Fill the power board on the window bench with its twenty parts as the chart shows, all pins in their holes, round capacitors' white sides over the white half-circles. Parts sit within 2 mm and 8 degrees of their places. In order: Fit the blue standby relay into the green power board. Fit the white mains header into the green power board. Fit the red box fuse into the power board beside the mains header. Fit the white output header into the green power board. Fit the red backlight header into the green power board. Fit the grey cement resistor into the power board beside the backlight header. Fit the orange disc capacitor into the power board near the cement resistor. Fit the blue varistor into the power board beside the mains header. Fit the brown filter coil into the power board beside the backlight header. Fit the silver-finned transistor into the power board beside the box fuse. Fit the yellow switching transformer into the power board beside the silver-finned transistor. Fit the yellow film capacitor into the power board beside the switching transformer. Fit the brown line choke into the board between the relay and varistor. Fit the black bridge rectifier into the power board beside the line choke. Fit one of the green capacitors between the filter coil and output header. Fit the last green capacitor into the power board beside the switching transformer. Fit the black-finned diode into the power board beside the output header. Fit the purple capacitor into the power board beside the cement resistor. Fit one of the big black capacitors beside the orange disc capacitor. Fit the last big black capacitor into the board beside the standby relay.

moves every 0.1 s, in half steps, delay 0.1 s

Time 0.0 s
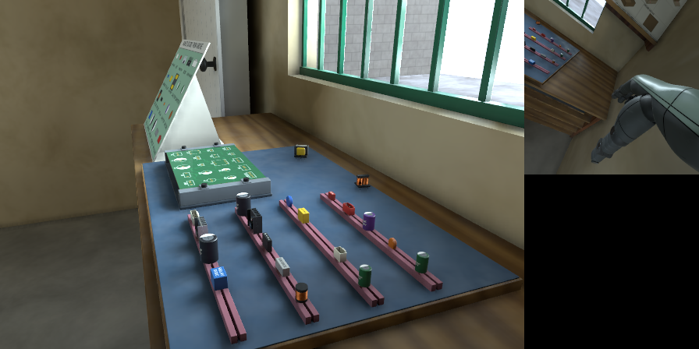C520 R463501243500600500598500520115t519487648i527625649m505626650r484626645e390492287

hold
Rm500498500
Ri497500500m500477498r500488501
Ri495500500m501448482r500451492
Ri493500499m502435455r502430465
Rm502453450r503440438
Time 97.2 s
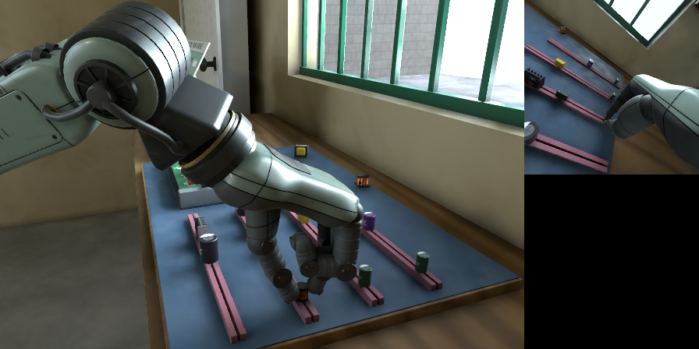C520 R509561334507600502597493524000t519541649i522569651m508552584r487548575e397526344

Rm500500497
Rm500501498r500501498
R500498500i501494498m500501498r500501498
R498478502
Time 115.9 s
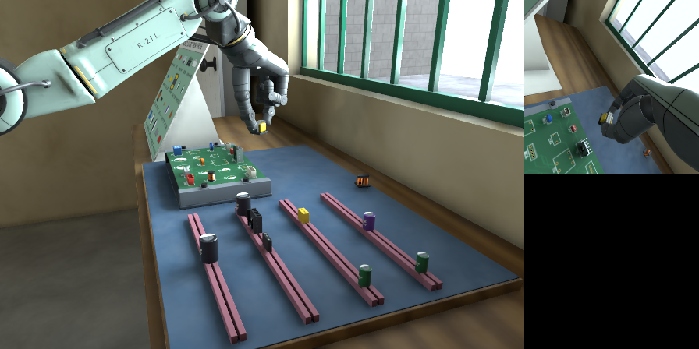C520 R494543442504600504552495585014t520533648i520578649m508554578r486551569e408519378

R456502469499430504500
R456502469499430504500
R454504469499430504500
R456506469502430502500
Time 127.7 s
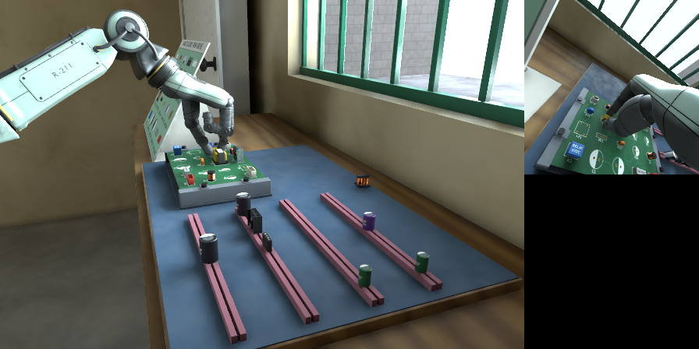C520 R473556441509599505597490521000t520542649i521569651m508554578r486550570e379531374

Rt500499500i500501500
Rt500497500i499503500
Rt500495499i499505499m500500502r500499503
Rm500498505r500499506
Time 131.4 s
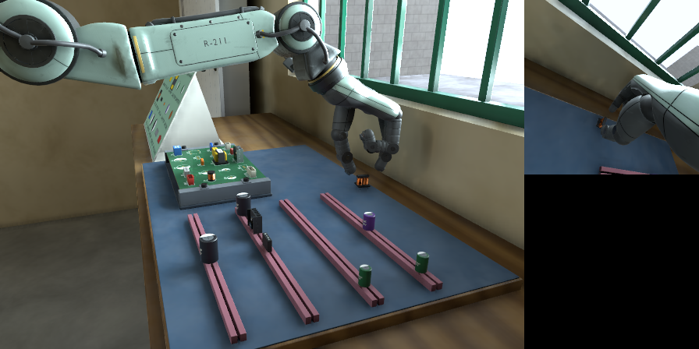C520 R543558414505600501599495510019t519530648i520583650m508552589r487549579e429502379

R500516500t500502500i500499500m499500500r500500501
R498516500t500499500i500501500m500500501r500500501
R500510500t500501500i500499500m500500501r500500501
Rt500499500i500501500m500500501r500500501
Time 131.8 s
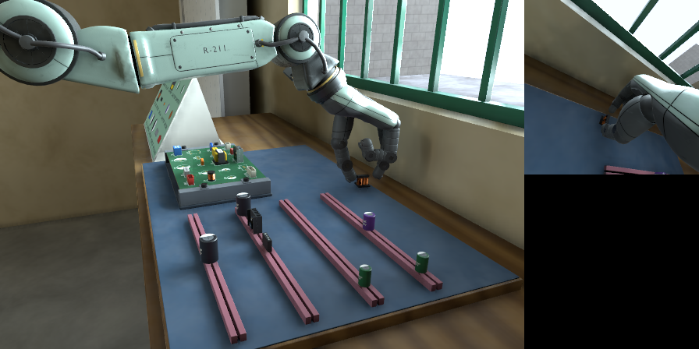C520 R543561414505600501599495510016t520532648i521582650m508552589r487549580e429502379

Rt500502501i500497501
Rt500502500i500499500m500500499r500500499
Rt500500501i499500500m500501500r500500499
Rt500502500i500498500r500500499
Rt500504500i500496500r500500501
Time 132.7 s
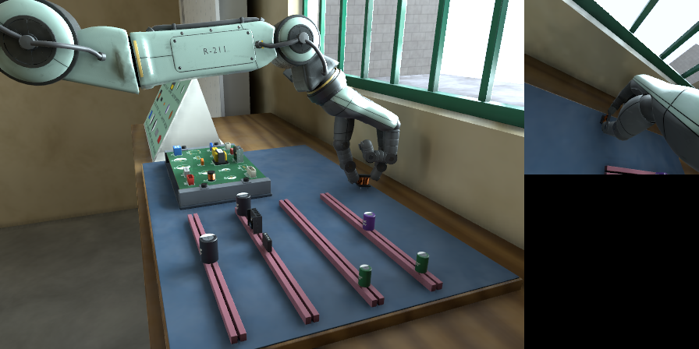C520 R543561414506600501599494510008t520538649i521576650m508553589r487549580e429502379

Rt500506498i500495498m500500496r500500497
Rr500500496
Rt501507498i501494499
Rm500500496r500500497
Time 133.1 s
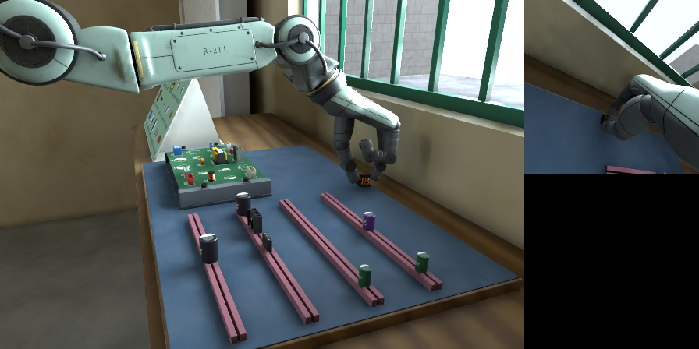C520 R543561414506600500599494510007t520538649i521576650m508553586r487549577e429502379

Rr500500497
Rt500506499m500500496r500500497
Rm500500496r500501497
hold
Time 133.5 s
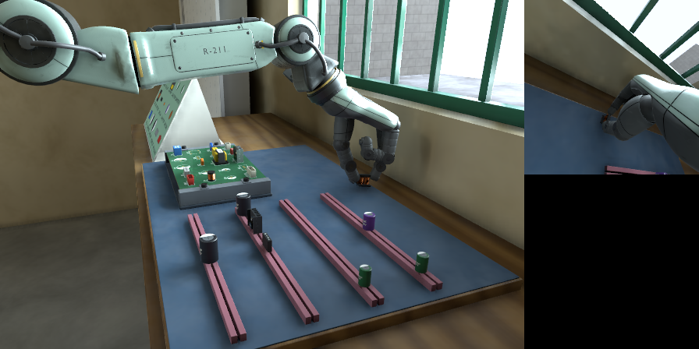C520 R543561414506600500599494510007t520539649i521576650m508553582r487549573e429502379

Rm500500497r500501497
R500496500
R498478502
R493458503500498500500
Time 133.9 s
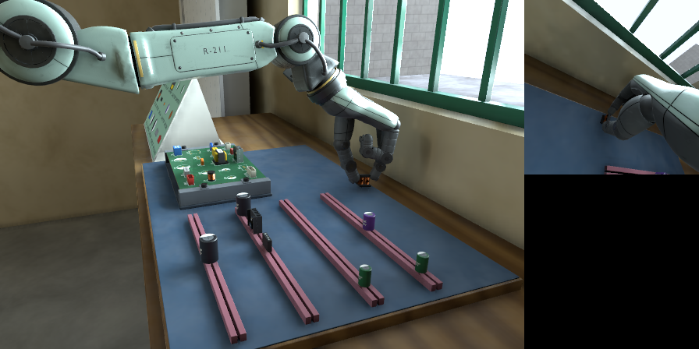C520 R543560414505600500599495510007t519538649i521576650m508553578r486550570e428503379

R479440509500486500500
R459434516500474500500
R434448527502460500500
R410468538502444500500t501506498r500501499
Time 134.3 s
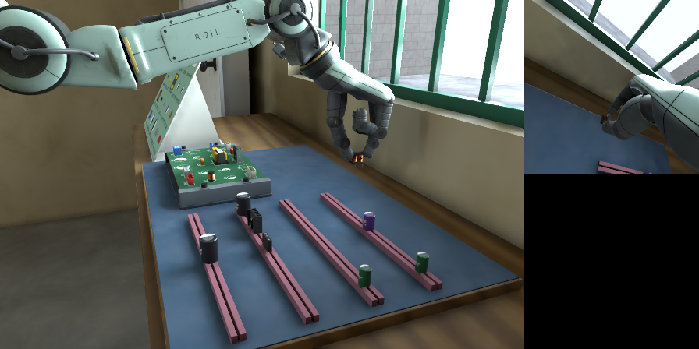C520 R537547417506600501597493523007t519539649i521576650m508553578r487550570e423508377

R397486542502436498500
R395496546504432501500
R392502547504432503500
R390502547504430503500
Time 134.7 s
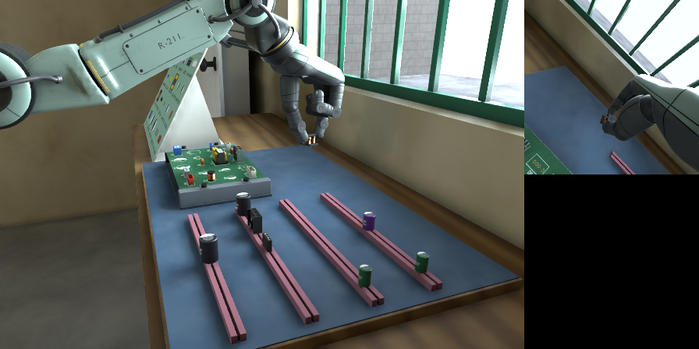C520 R514544426506600506575491565007t520539648i521576650m508553578r486551569e412517374

R390502547504430503500
R392500547504432503500
R392500547504432503500
R393500545504430503500
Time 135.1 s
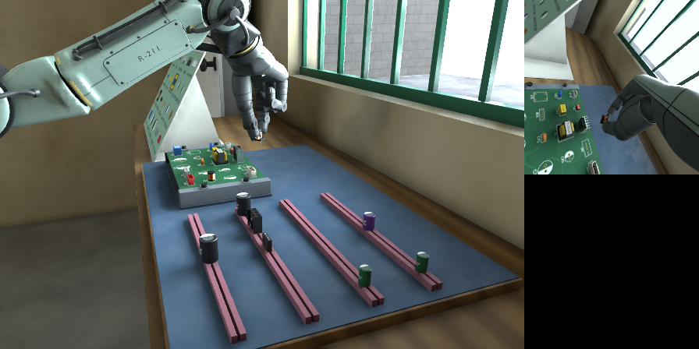C520 R490545437503599510533490594007t520539648i521576650m508553578r486551569e407520374

R397504544503432505500
R405508543503438507500
R422518535503450505500
R442530526503462505500
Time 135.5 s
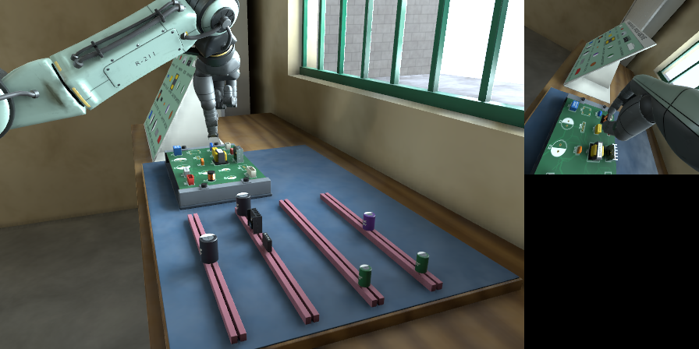C520 R468546446497599512487488598007t520539648i521576650m508553578r486551569e405521377

R466536515501478504500
R487532504500492502500
R498522500
hold
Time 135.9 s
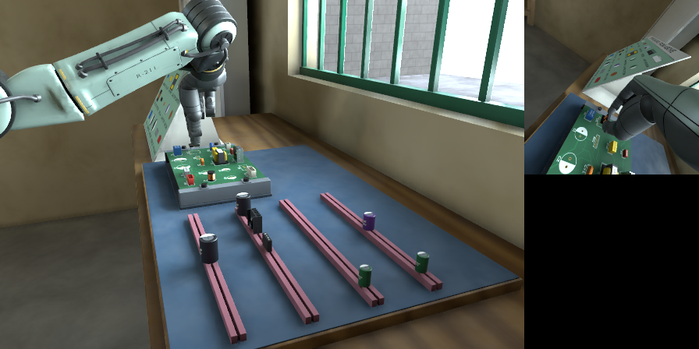C520 R462553449494599511473488596007t520539648i521576650m508553578r486551569e404521378

hold
R500500502
hold
R500504502
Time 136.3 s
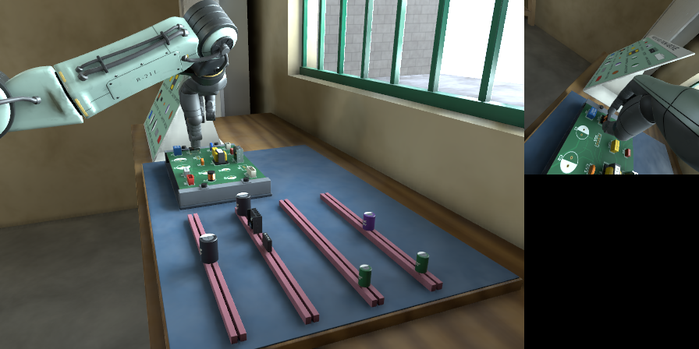C520 R462553449494599512473487596007t520539648i521576650m508553578r486551569e404521378

R500506500
hold
hold
hold
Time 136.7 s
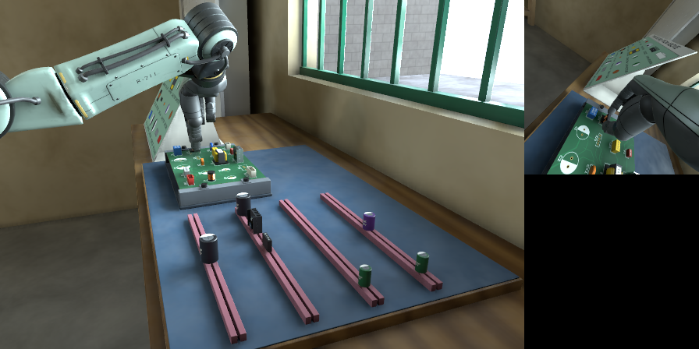C520 R462554449494599512473487596007t520539648i521576650m508553578r486551569e403521378

R500504500
R500506500t501504499i500496499
Rt500501500i500498500
Rt500499500i500501500
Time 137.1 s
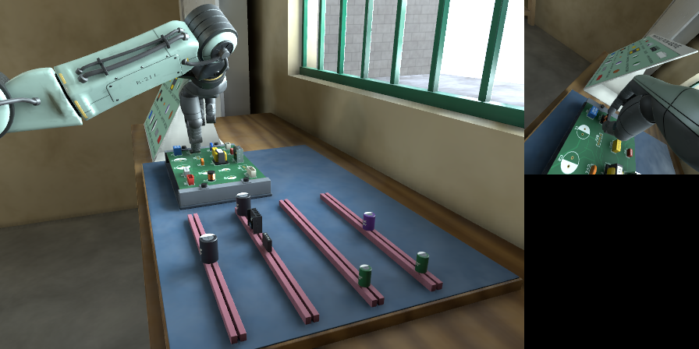C520 R462555449494599512473487596007t520538648i521576650m508553578r486551569e403521378

hold
Rt500499500i500501500
Rt500499500i500501500
Rt500497500i500503500
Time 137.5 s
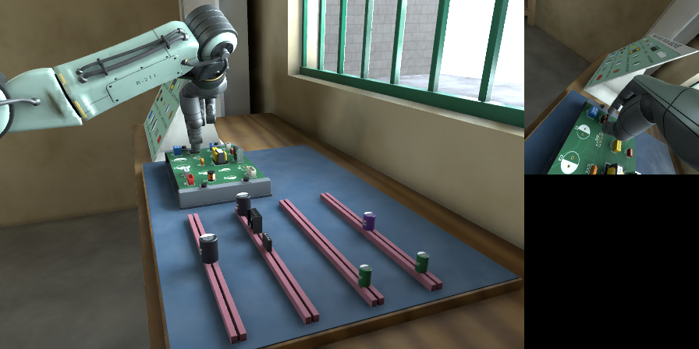C520 R462555449494599512473487596009t520537649i521577650m508553578r486551569e403521378

hold
Rt500497500m500500502r500499503
Rm500501504r500499506
Ri499500500m500500505r500499507
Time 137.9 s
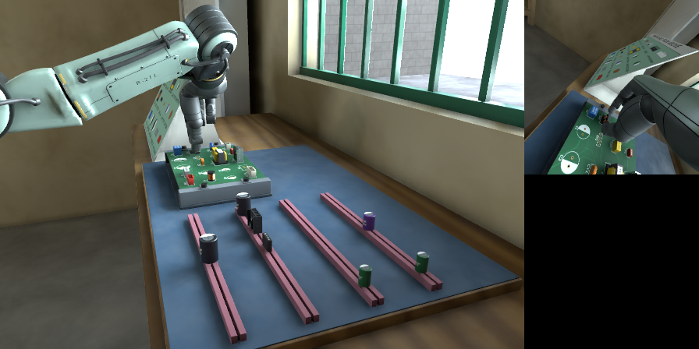C520 R462555449494599512473487596014t519534649i521580650m508553579r487550570e403521378

Rr500499506
Rm500500503r500499505
Rm500500503
hold
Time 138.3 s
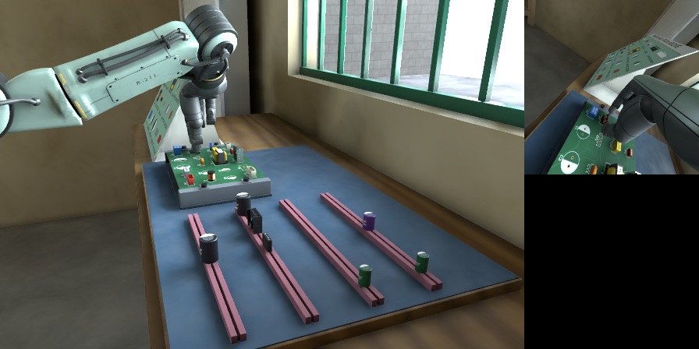C520 R462555449494599512473487596014t519533649i520580650m508553584r487549578e403521378

Rm500500503r500500501
hold
R500496500m500500503
R503480494500502500500
R506466485500508500500t500501500i500497500m499500502
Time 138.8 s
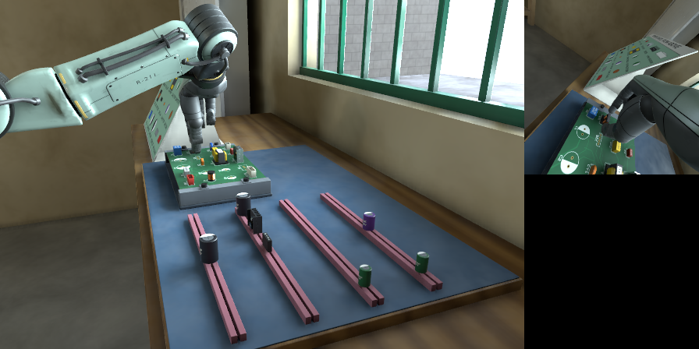C520 R462553449494599512474487596014t519533649i520580650m508553588r487549580e404521378

R519468454500524500500i500498500
R531478424500542500500t501505499i501495499m500500499r500500499
R540490401500552500500t500501500i500498500m500500501r500499500
R544496391498556500500i500499500r500500501
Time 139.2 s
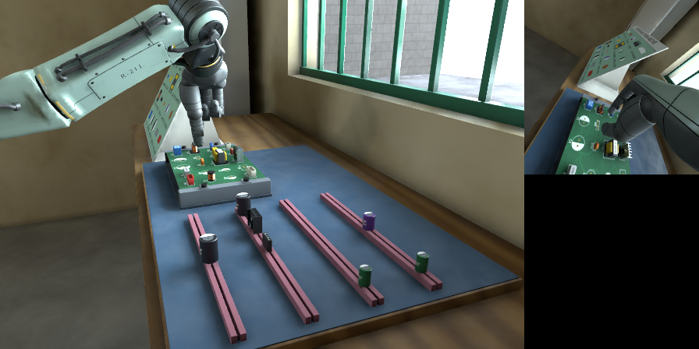C520 R469548434498599513501487599009t520536648i521576650m508553589r487548579e399525370

R546500389498560502500t500502499i500496499m500500499r500500499
R546502389498560502500t500500501i500499500m500499500r500501500
R546502389496560499500t499500500i500499500m500499500
R546502387496560499500t500503499i500497499m500500499r500500499
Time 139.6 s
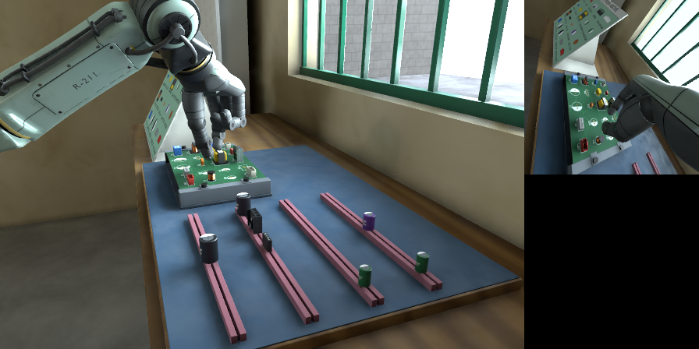C520 R479548410503599512545488589009t520536649i521575650m508552589r487549579e391529361

R546502389498560500500t500501500i500501500m500501500r500499500
R546502389496560499500i500501500
R548500390496560499500r500500501
R548500390496560499500m500500501
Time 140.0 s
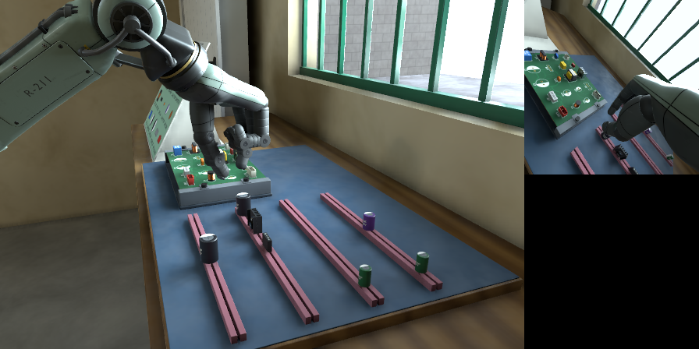C520 R489548385507599509579489560008t520537649i521575650m508553589r487548579e387531356

R545506395496558499500
R540510403496554499500
R534520420498544500500
R527528439498532500500
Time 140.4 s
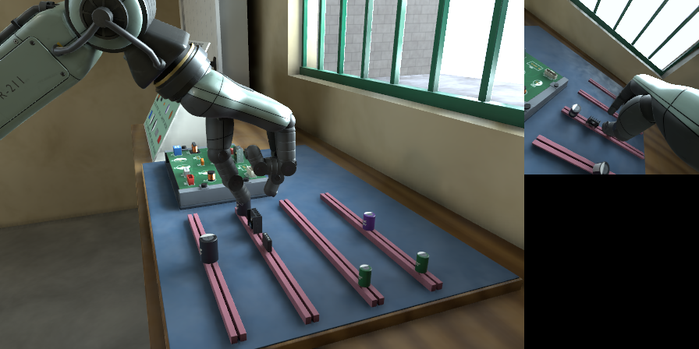C520 R498550364509599505596490525008t520537649i521575650m508553590r487548580e387530354

R515534466496518499500
R506532487498508500500
R500522498498504500500
hold
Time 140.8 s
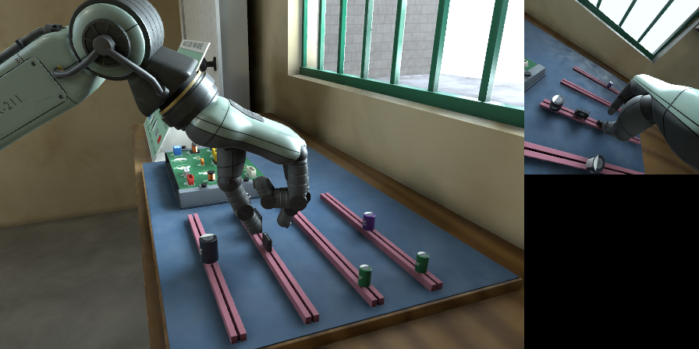C520 R500556359509600504598491516008t520537649i521575650m508553590r487548580e386531354

R500500500
hold
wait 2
R500508500t500501500
R498514500500502500500t500505499i500496499m500500498r500500498
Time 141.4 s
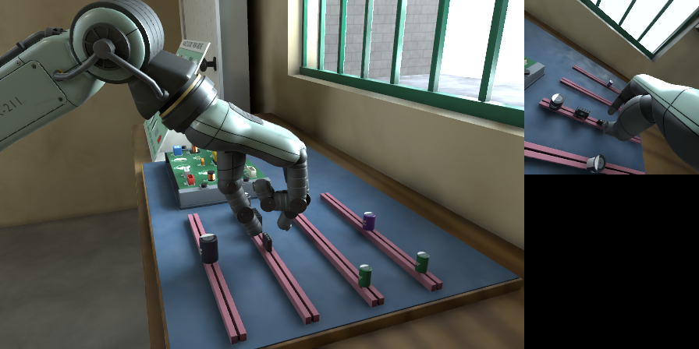C520 R500556359509600503598491516008t520537649i521575650m508553590r487548580e385531354

R498518500t500501500i500500501m500499500r500499500
R500518500t500502500i500497500m500500501r500500501
R500514500t500502501i500497501m500500501r500500501
R500508500t500504499i500497499m500500499r500501499
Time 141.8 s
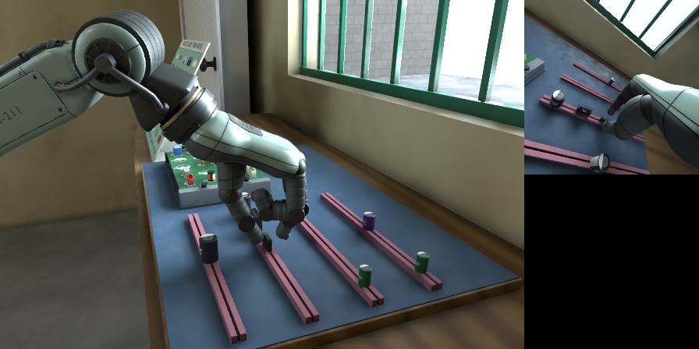C520 R500560359509600503598491515004t520539649i521573650m508552590r487548580e384531354

R500504500t500501500i500499500m499500500r500501500
Rt500501500m499500500r500500501
Ri500500501m500500501r500500501
Rt500502500i500498500
